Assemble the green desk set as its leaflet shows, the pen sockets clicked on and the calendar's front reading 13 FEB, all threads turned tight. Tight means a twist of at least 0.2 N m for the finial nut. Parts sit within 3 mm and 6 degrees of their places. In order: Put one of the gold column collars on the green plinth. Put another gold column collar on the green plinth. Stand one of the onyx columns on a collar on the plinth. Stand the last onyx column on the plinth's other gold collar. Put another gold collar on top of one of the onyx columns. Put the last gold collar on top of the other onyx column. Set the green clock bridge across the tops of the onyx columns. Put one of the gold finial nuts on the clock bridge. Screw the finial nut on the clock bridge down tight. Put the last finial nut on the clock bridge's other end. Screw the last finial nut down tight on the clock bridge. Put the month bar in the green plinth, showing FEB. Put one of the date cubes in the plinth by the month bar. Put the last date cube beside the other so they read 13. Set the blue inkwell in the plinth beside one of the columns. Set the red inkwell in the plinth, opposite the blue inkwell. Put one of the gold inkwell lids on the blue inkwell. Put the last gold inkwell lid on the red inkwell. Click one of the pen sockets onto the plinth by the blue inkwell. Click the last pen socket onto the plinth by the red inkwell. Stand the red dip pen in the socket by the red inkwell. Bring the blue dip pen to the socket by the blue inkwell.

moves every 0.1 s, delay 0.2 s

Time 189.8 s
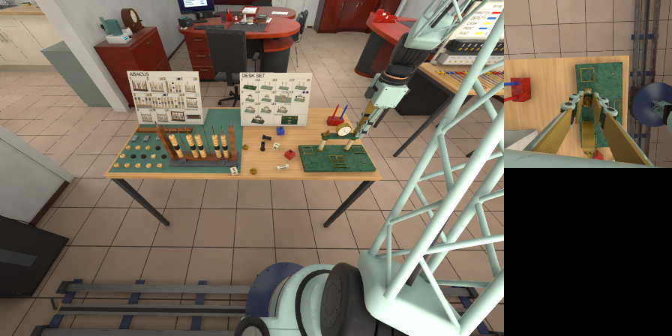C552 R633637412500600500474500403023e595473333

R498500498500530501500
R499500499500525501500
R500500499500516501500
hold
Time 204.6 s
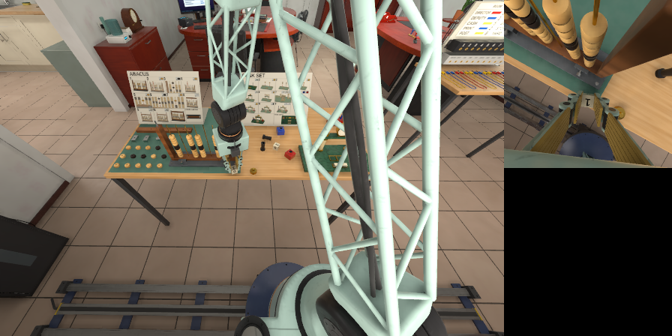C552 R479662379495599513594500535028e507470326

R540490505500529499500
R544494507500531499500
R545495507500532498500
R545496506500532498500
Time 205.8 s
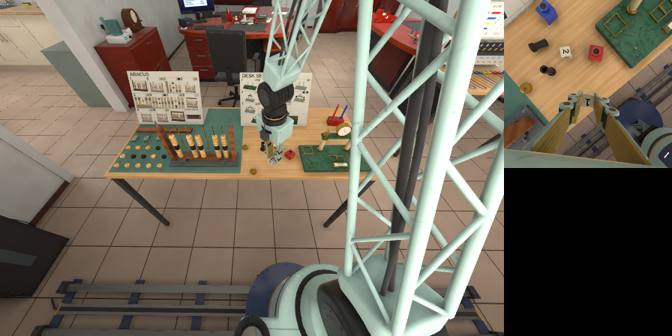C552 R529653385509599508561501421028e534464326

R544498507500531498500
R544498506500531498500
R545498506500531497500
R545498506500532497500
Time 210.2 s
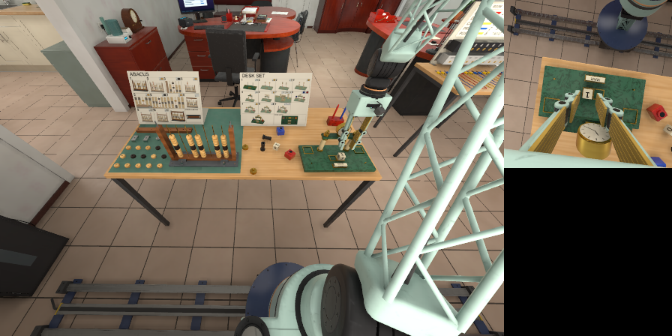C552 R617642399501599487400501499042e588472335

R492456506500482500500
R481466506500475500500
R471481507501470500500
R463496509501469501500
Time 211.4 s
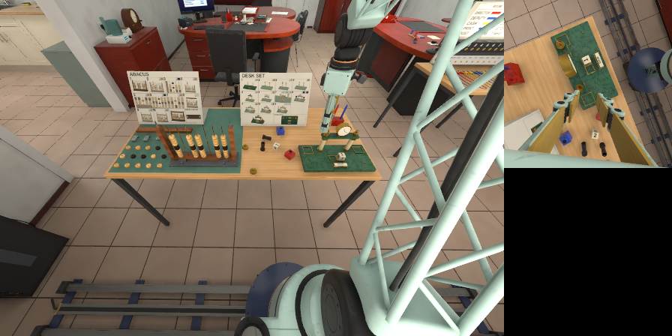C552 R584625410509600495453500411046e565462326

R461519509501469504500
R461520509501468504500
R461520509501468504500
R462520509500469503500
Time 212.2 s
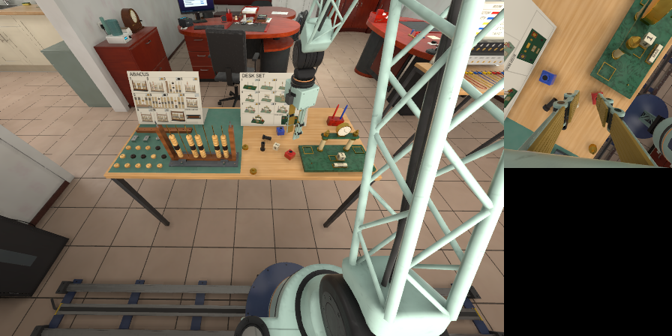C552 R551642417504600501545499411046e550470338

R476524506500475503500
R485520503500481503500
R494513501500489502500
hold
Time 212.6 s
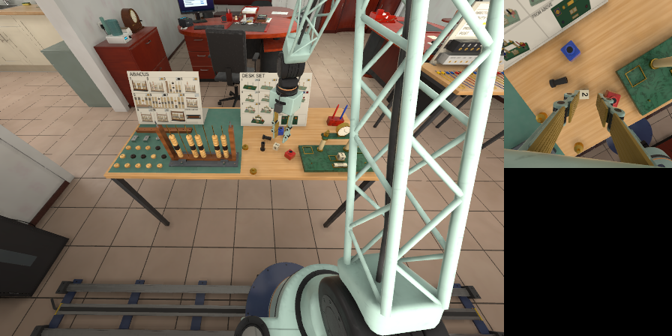C552 R537653421502600500581499441046e543478348

R500501500
hold
hold
R500508500
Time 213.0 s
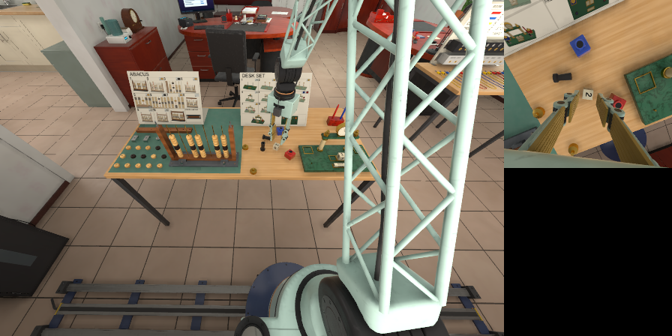C552 R536656421501600500585499447046e543478349

R500517501
R500523501500499500500
R500522500
R500517500
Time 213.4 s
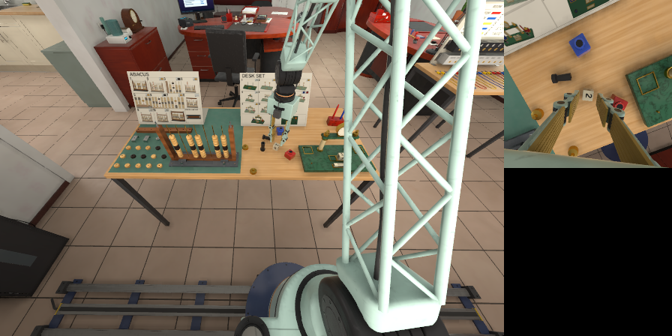C552 R536661421500600500585500447046e543482352

R500511500
R500504500
hold
hold
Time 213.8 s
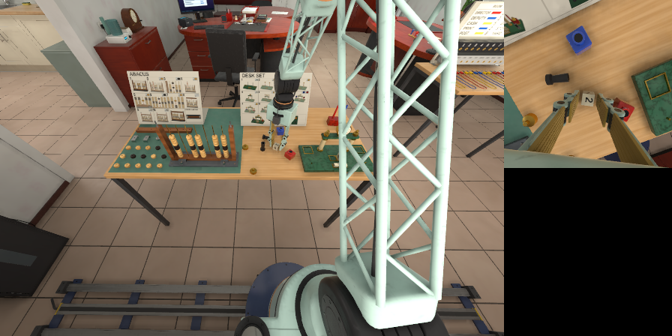C552 R536667421500600500585500447046e542485355

R500500500500500500473
hold
hold
hold
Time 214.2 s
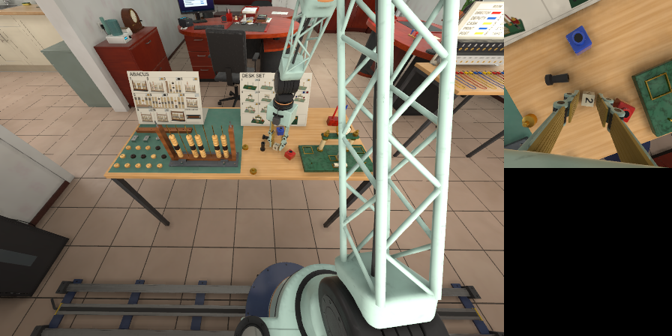C552 R536667421500600500585500447043e542485355

hold
hold
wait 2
R500489499500498500500
R501477499500494500500
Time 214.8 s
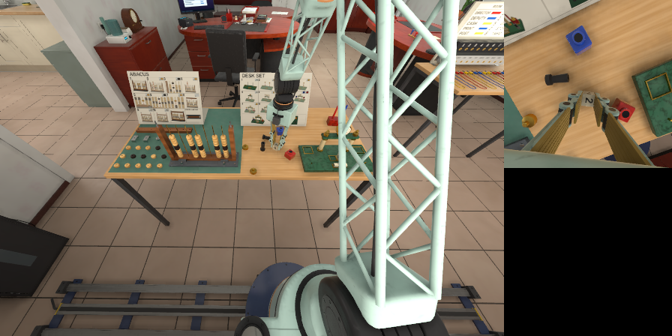C552 R536667421500600500585500447028e542485356

R506464498500484500500
R512461496499475499500
R521460492499470499500
R529464491499468498500
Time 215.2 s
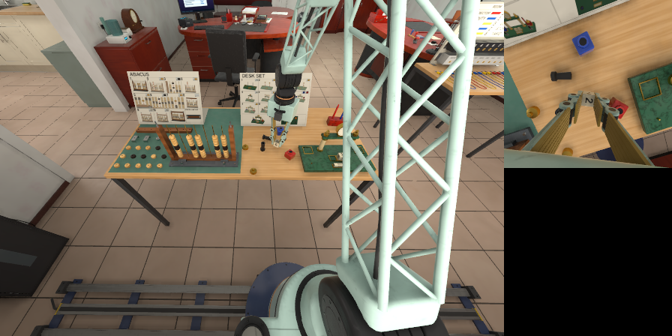C552 R538656421500600501593500463028e545477347

R536470488499468498500
R540474486499468498500
R542479486499468497500
R543482485499468497500
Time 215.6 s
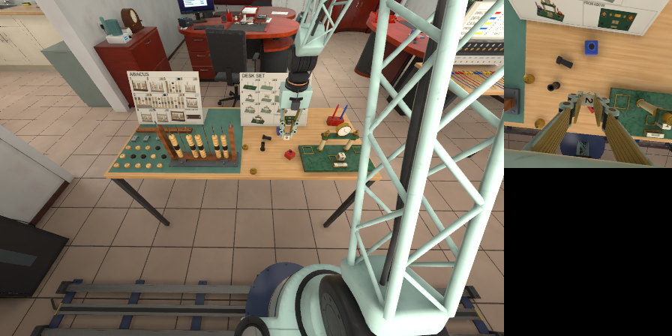C552 R550641416501600501600499509028e553468335

R544485485499469497500
R544485485500469497500
R543485485500469497500
R542485485500470497500
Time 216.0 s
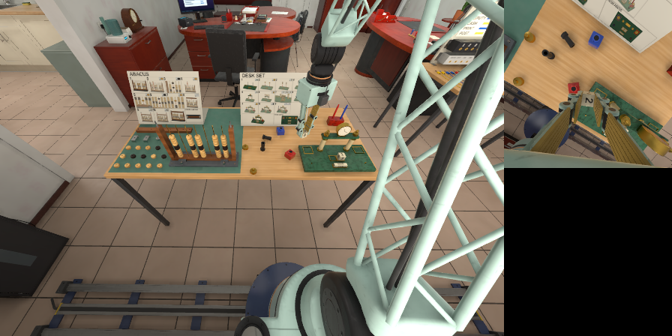C552 R569634410502600503584496554028e561462326

R541486487500471498500
R540487487500472498500
R540488486501472498500
R539490486501473498500
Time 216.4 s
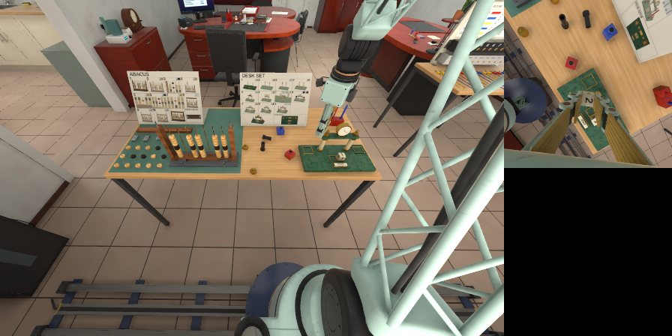C552 R584628405502600506557494582028e568459319

R538494487501474498500
R534500489500476498500
R524510492500482498500
R512521496500489498500
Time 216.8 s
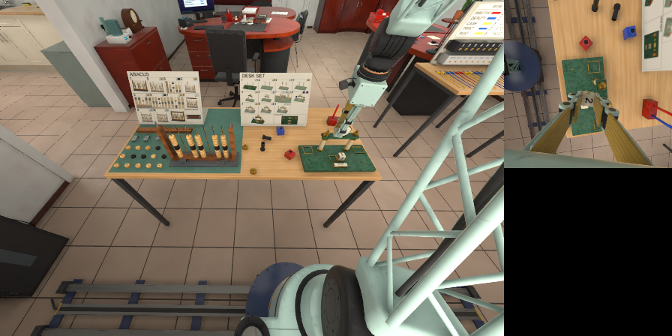C552 R601624399500600508519492598028e575456312

R504530499500495498500
R501533500
R499534500
R499534500
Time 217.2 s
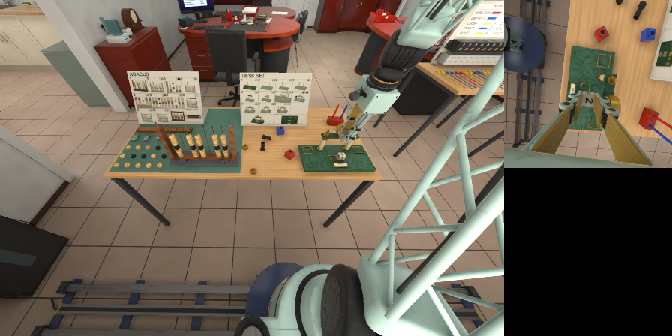C552 R608633396500600508499492600028e581460318

R500534500
R500533500
R500528500
R500521500
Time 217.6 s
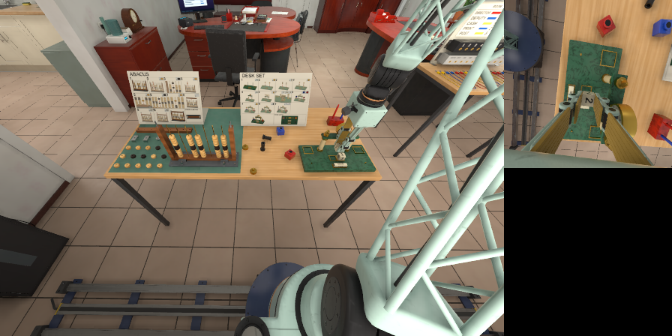C552 R608646396500600508500492600028e584465326

R500512500
R500504499
hold
hold
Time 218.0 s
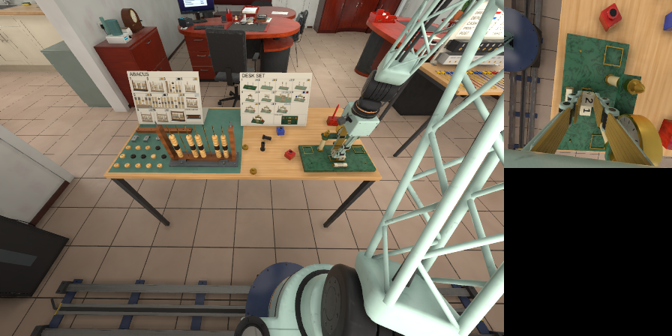C552 R608656397500600508500492600028e587470333

R500504500
R500509500
R500510500
R500508500
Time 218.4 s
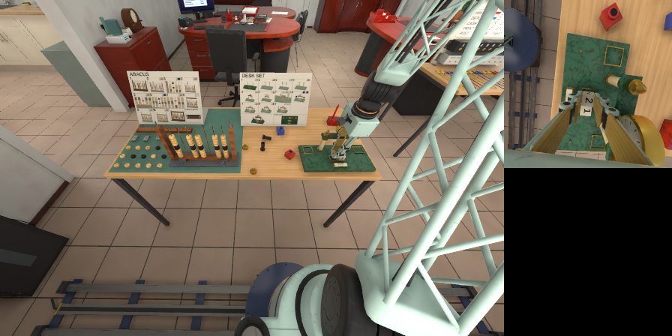C552 R608657396500600509500491600028e587471334

R500506500
R500507500
hold
hold
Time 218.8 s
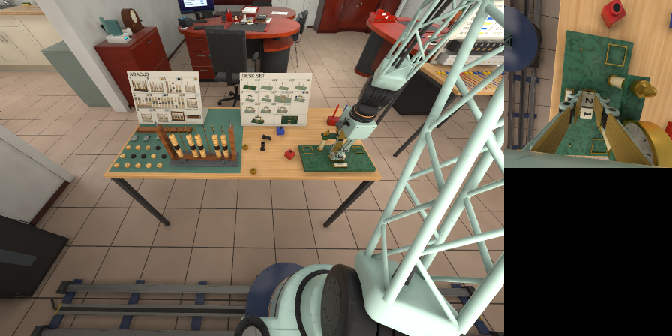C552 R608660396500600509500491600028e588472335

R500500500
hold
R500500500500500500510
R500500500500500500508
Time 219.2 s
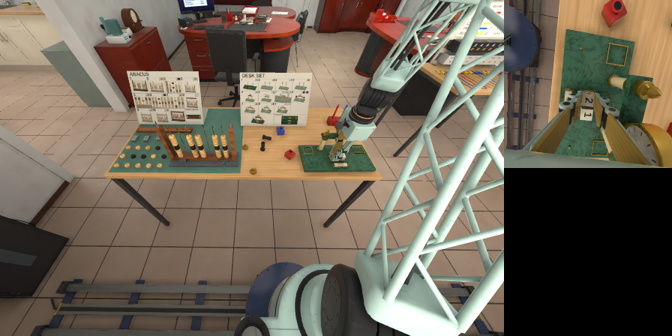C552 R608661396500600509500491600028e588473336

hold
hold
R500498500
R500489499
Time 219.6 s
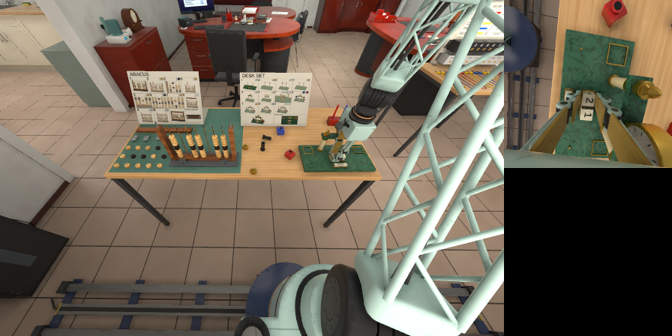C552 R608661396500600509500491600037e588473336

R500477498
R500463497
R500453496
R500448496
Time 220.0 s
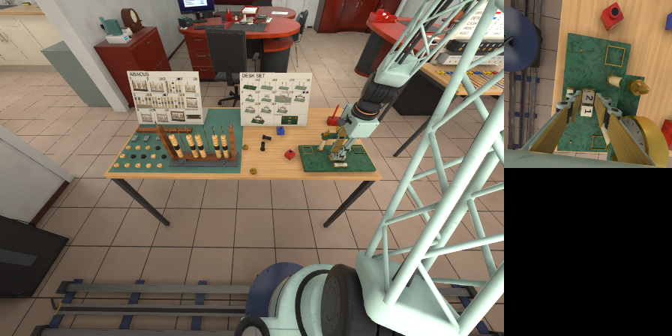C552 R608652395500600509500491600037e585468329

R499447497
R496448502498499501500
R491450508498498501500
R483463516
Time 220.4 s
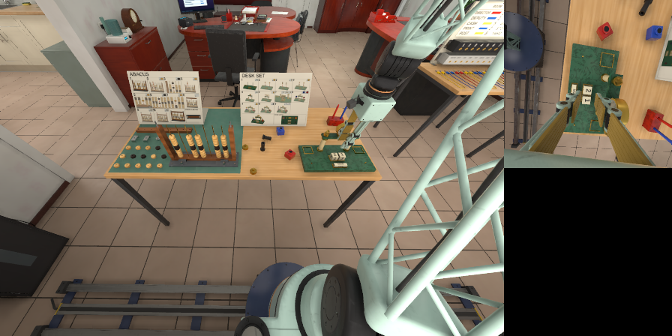C552 R607629395500600509499491600037e579457313

R475478523498498500500
R468496532497498500500
R464510535497498501523
R463520536
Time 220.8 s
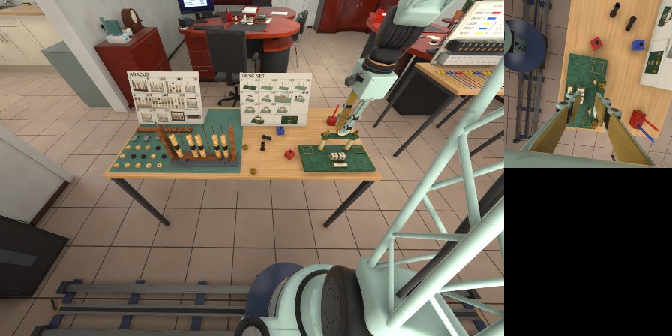C552 R599618402500600507497493600037e574455310

R464524535500499501500
R464526534500498501500
R464526534500498501500
R464526534500498501500
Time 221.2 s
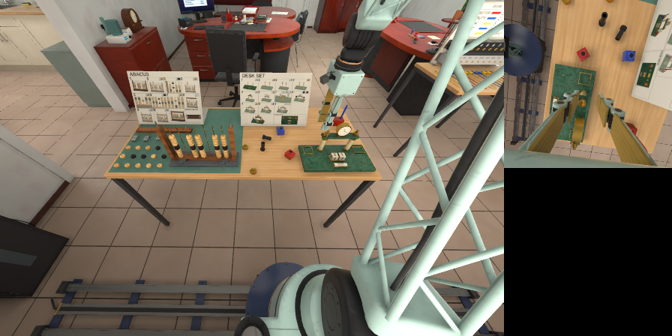C552 R584626417501600504495496600054e569462325

R464526534
R464526535501498501500
R464525535501498501500
R464526534500498501500
